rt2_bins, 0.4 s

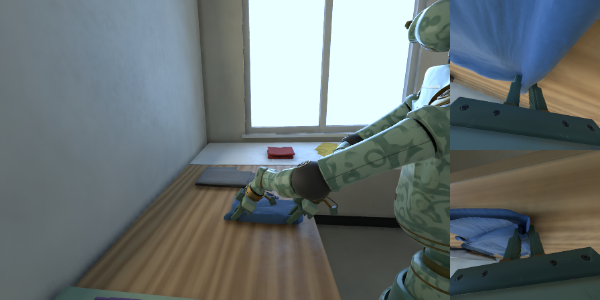R 461 74 801, 58 8 -81, -38 91 -18, 15. L 652 152 802, 60 8 -80, -38 91 -19, 16. Base. Camera 176 883 1298, 55 -79 -26, -83 -56 -5

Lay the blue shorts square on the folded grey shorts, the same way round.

0 129 127 129 126 127 127 242 128 127 128 126 127 129 242 128 128 128
